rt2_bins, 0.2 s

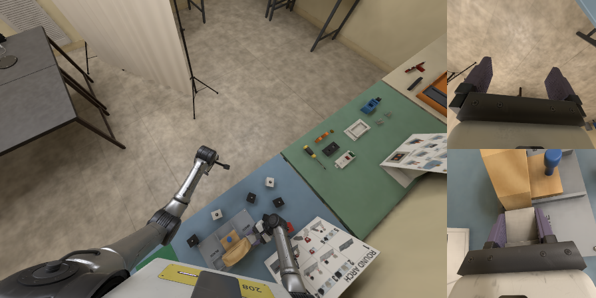R 100 -171 857, -57 58 -58, 71 70 0, 45. L 431 123 984, 1 -2 -100, -93 37 -2, 94. Base. Head 10 68. Camera 216 10 1803, 37 7 -93, 17 -98 0

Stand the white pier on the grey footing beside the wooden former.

0 128 128 127 128 128 128 160 128 128 128 128 128 128 0 128 128 128 128 128
